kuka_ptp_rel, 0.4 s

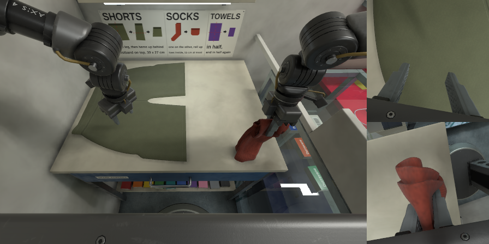R joints 118 40 -123 125 -68 21 80, 400 -284 267, -20 1 -98, -98 1 20, 14. L joints 117 21 -127 120 -65 3 -123, 479 226 245, 12 17 -98, 81 -59 0, 56. Torso joints 678. Base. Head 0 54. Camera 123 0 703, 58 0 -81, 0 -100 0

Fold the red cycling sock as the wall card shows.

R: PTP_REL {A1 -3.90, A2 -2.05, A3 -0.75, A4 -6.13, A5 1.06, A6 -3.03, A7 -3.64}
R: GRIP(10.1)
L: PTP_REL {A1 0.02, A2 0.01, A3 0.01, A4 0.06, A5 -0.01, A6 -0.01, A7 0.04}
